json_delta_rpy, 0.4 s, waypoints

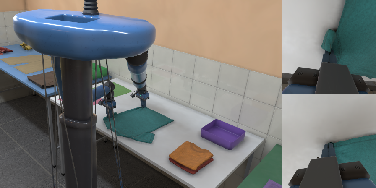R 681 -86 17, 19 -9 -98, -44 -90 -1, 3. L 423 87 16, 0 -1 -100, -45 -89 1, 4. Base. Camera -1140 -636 953, 87 28 -40, 32 -94 5

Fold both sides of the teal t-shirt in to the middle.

{"right": {"position": {"x": -2.7, "y": -6.2, "z": -2.4}, "rotation": {"roll": 0.2, "pitch": -0.3, "yaw": 0.2}, "grip": 0.01}, "left": {"position": {"x": -2.6, "y": -5.3, "z": -1.3}, "rotation": {"roll": 0.4, "pitch": -0.5, "yaw": -0.1}, "grip": 0.02}, "base": {"forward": 0.0, "left": -0.1, "turn_left": 0.0}}
